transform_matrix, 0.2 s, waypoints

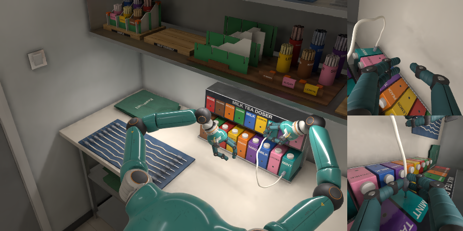R 670 -63 205, 14 73 -66, 2 67 74, 6, tips 0 -11 143, 12 11 146, -12 13 146. L 530 59 131, 17 -54 -82, -39 73 -56, 20, tips 0 19 146, 12 -18 147, -12 -18 146. Base. Camera -501 -327 1060, 69 46 -55, 55 -83 0
right matrix: -0.990 0.021 0.140 0.670 0.118 0.668 0.734 -0.063 -0.078 0.744 -0.664 0.205; gripper: 0.006; thumb: 0.000 -0.011 0.143; index: 0.012 0.011 0.146; middle: -0.012 0.013 0.146
left matrix: -0.907 -0.387 0.167 0.530 -0.412 0.733 -0.542 0.059 0.087 -0.560 -0.824 0.131; gripper: 0.020; thumb: 0.000 0.019 0.146; index: 0.012 -0.018 0.147; middle: -0.012 -0.018 0.146
base: 0.000 0.000 0.000

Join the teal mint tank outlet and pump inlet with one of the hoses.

right matrix: -0.990 0.022 0.141 0.671 0.119 0.668 0.734 -0.063 -0.078 0.743 -0.664 0.205; gripper: 0.000; thumb: 0.000 0.018 0.125; index: 0.012 -0.013 0.133; middle: -0.012 -0.014 0.132
left matrix: -0.907 -0.386 0.167 0.530 -0.412 0.732 -0.543 0.059 0.087 -0.562 -0.823 0.131; index: 0.012 -0.019 0.147
